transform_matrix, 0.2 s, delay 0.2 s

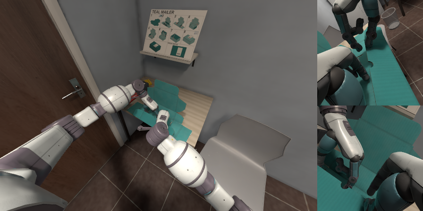R 644 137 843, 42 8 -90, 91 -8 41, 0, tips 23 48 151, 23 77 154, 9 54 91. L 710 239 803, 6 -1 -100, 18 98 0, 49, tips 21 -11 153, 21 -105 154, 9 -54 93. Base. Head 18 44. Camera 196 24 1426, 69 22 -69, 30 -95 0
right matrix: 0.042 0.907 0.419 0.644 0.993 -0.083 0.081 0.137 0.108 0.412 -0.905 0.843; gripper: 0.000; thumb: 0.023 0.048 0.151; index: 0.023 0.077 0.154; middle: 0.009 0.054 0.091
left matrix: -0.983 0.177 0.057 0.710 0.176 0.984 -0.013 0.239 -0.059 -0.002 -0.998 0.803; gripper: 0.049; thumb: 0.021 -0.011 0.153; index: 0.021 -0.105 0.154; middle: 0.009 -0.054 0.093
base: 0.000 0.000 0.000
head: 0.306 0.764

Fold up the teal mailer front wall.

right matrix: 0.043 0.911 0.410 0.649 0.994 -0.081 0.076 0.136 0.102 0.404 -0.909 0.829; gripper: 0.022; thumb: 0.019 0.023 0.156; index: 0.023 0.078 0.154; middle: 0.009 0.054 0.092
left matrix: -0.984 0.171 0.053 0.712 0.172 0.985 0.004 0.239 -0.051 0.013 -0.999 0.778; gripper: 0.053; thumb: 0.023 -0.009 0.154; index: 0.020 -0.111 0.154
